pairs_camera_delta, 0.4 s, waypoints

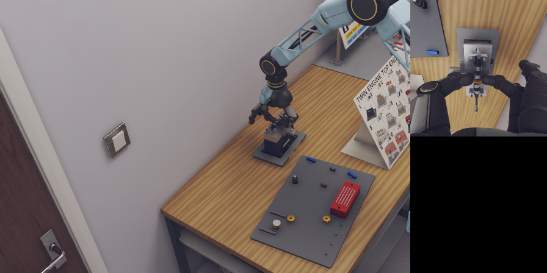R 271 -51 2014, 12 74 66, -81 -31 49, 13, tips 0 -22 158, 30 95 176, 0 15 160, -30 95 176. Camera 1424, -14 -75 -65

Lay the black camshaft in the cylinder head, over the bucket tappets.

position x=+1 y=-1 z=+2 grip=-13 thumb thumb_x=+0 thumb_y=+4 thumb_z=-2 index index_x=+0 index_y=+1 index_z=+0 middle middle_x=+0 middle_y=-5 middle_z=-2 ring ring_x=+0 ring_y=+0 ring_z=+0
